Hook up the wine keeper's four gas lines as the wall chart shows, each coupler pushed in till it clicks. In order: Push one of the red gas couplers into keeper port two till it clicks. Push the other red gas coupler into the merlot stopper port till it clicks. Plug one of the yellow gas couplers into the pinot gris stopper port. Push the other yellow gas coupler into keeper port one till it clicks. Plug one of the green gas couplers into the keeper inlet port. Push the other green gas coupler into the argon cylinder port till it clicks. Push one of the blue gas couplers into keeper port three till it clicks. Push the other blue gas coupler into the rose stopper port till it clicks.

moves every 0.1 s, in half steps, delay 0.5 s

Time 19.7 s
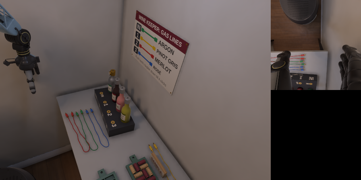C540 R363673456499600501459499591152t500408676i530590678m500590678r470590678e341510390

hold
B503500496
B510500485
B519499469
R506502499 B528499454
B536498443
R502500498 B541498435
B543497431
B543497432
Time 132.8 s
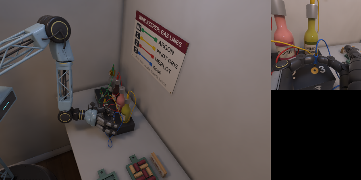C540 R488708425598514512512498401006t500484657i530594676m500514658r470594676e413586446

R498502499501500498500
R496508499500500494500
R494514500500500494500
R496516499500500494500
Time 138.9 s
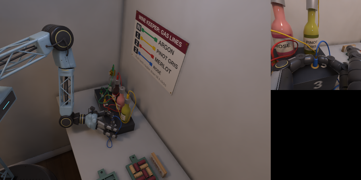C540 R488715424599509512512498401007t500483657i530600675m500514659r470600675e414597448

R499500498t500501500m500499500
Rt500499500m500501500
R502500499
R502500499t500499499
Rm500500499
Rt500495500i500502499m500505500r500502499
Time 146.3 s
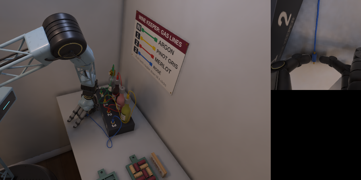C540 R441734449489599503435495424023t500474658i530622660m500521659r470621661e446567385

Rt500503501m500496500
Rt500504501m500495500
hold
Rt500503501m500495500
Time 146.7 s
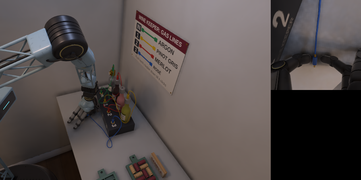C540 R442736449490599504435496424024t500475657i530623659m500522660r470625657e446568387

Rt500503501m500495500
hold
Rt500503501m500495500
R497506497t500500501m500500501
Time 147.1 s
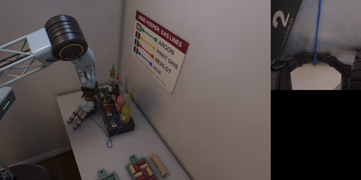C540 R442736450490599504435496424017t500478657i530622659m500518660r470625657e446568387

Rt500503499i500501499m500493497r500497503
Rt500507496i500497502m500486492r500494506
Rt500511494i500493505m500480487r500493506
Ri500492506m500482488r500492506
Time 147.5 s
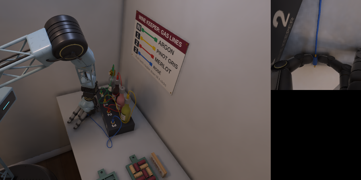C540 R442736450490599504435496424010t500481657i530622659m500514660r470625657e446568387

Rt500512495i500493506m500481489r500492506
Ri500493505r500492506
Ri500493505r500492505
Rt500512494r500492505
Ri500492506r500492505
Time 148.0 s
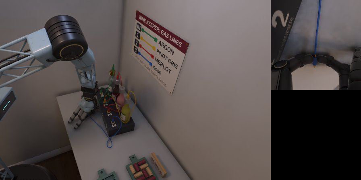C540 R441736449489599503435495424006t500482656i530616664m500511659r470618663e446568387

R500496500r500492505
R500480500t500509496i500493505m500485492
R498464492500494492500t500507497i500497502m500488494r500496502
R491454475491486482500t500505498i500502499m500490495r500500499
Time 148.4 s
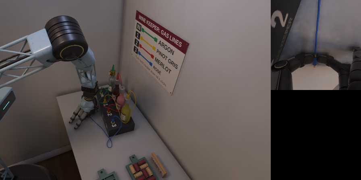C540 R441736449489599503435495424006t500482656i530615665m500512659r470609669e446568387

R493440469486478471500i500504497r500503498e420406562
R504422470483474463500i500503497r500504497e400396565
R519406472482472457500t500506497i500503498r500504498e385396565
R530400479481474453500r500503498
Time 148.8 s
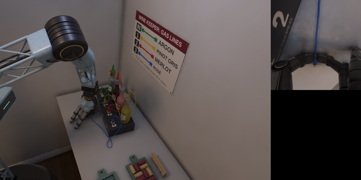C540 R442734449489599503435495424006t500482657i530609670m500512659r470602673e445565386

R539400491480478450500
R551398496481482445500i500504497r500501499
R561396502482482443500
R567396508481484441500
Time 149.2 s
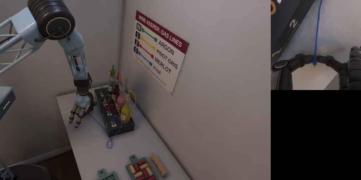C540 R442721443510599494448500415007t500482657i530609669m500512660r470604671e426545398

R573398515483486438500
R579402522483486438500
R584406524483486440500
R589410527484484444500
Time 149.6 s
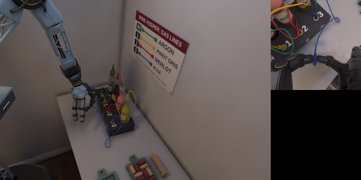C540 R453698440550586486465505407007t500482657i530614666m500512660r470607670e405531407

R592414531485484446500e503526534
R590422533486482448500
R586436532489482453500
R575454531493482458500
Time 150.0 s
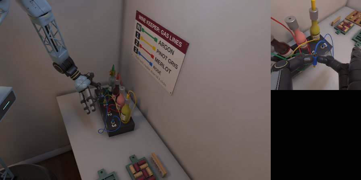C540 R467680443577561484476506403007t500482657i530614666m500512660r470607669e396530414

R559474525494484464500
R538500516496490476500
R521516509498494486500
R509514502
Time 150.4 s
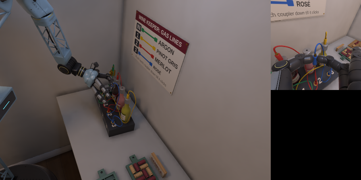C540 R486662449595530490489502401007t500482657i530614666m500512660r470607669e397534420

hold
R499500498
R499500498t500504498i500502498m500494497r500502499
Rt500503499i500504497m500495498r500505497
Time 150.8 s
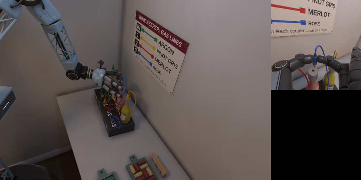C540 R497659454599510498498499400007t500482657i530614666m500512660r470607669e401543426

Ri500505496r500506496
hold
R500504500m500494497r500504498
R498508501
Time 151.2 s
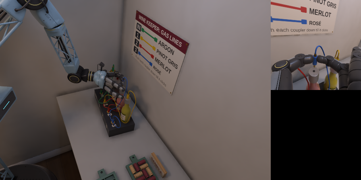C540 R497660454600509499499500400007t500482657i530614666m500512660r470607669e402544427

R496512501499500498500
R498514501
R500514500t500505498m500492496
R500510500
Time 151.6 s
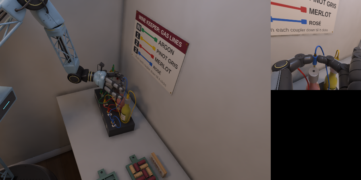C540 R498660454600509499499500400008t500481658i530616664m500512660r470613666e402544427

R500506500t500506497i500501499m500491495r500499500
R500506500
R500508500t500507497m500489495r500498501
R500508500t500507496i500501499m500489494r500496503
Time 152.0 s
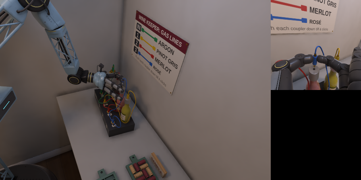C540 R497663454600508499499499400008t500481658i530616664m500512660r470615665e403547429

R500506500t500505497m500492496
Rt500504498i500504497m500494497r500499501
Ri500506496r500502498
Ri500506495r500504497
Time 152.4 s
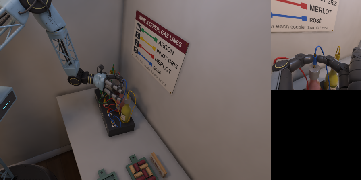C540 R497664454600508499499499400007t500482658i530614666m500512660r470613666e403548430

hold
R500504500
R500510500i500504497r500502499
R500516500
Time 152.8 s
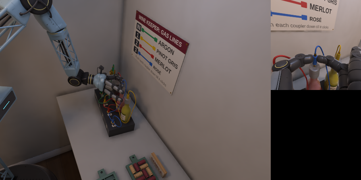C540 R497665454600508499499499400007t500482658i530615665m500512660r470611668e403549430

R500518500
R500516500
R499514498t500504498m500493497r500499500
R500512500t500505498i500499500
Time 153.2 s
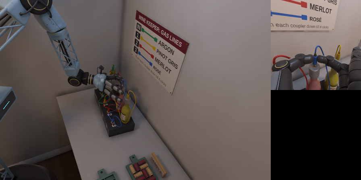C540 R497665454600508499499499400007t500482658i530615665m500512660r470614665e404549430

R500508500i500499501m500492496r500498501
Rt500506497i500499501m500491495r500497502
Rt500506497i500495503m500490495
Rt500507497i500498502m500489495r500497503
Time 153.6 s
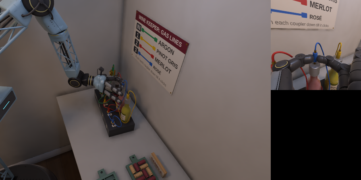C540 R497668454600508499499500400006t500482658i530619662m500511660r470615665e404551431

R500502500t500505497i500500499m500491495r500499501e507502494
R501500498t500501499i500506495m500499498r500506496
R501498498t500496500i500508493m500507499r500511491
Rt500495500i500508493m500509500r500512490
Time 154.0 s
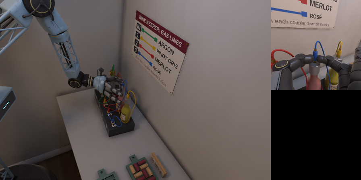C540 R497669454600508499499500400006t500482658i530618663m500511660r470613666e405552432

R501496502t500494501i500505496m500510501
R506490500t500496500m500505501
R508482500t500498500
R506480500
